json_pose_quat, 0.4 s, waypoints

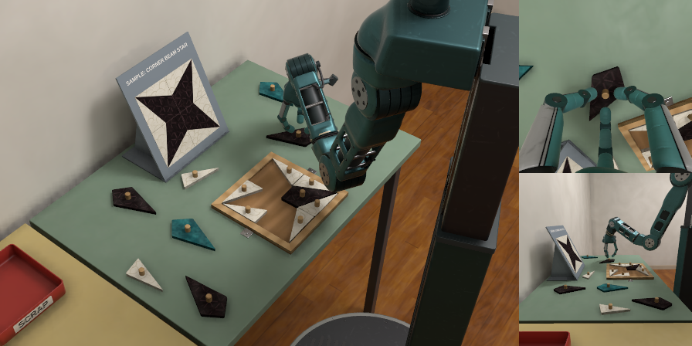R 324 -356 47, 0 -1 -100, -21 98 -1, 31, tips 0 -24 153, 21 12 153, -20 12 152. Base. Camera -24 1076 1290, 22 -68 -69, -95 -30 0
{"arm": {"position": [0.324, -0.356, 0.047], "rotation": [0.000, -0.106, 0.994, -0.003], "gripper": 0.031, "thumb": [0.000, -0.024, 0.153], "index": [0.021, 0.012, 0.153], "middle": [-0.020, 0.012, 0.152]}, "base": [0.000, 0.000, 0.000]}

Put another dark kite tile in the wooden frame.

{"arm": {"position": [0.324, -0.355, 0.035], "rotation": [-0.001, -0.108, 0.994, 0.001], "gripper": 0.019, "thumb": [0.000, -0.015, 0.153], "index": [0.013, 0.008, 0.153], "middle": [-0.014, 0.008, 0.152]}}
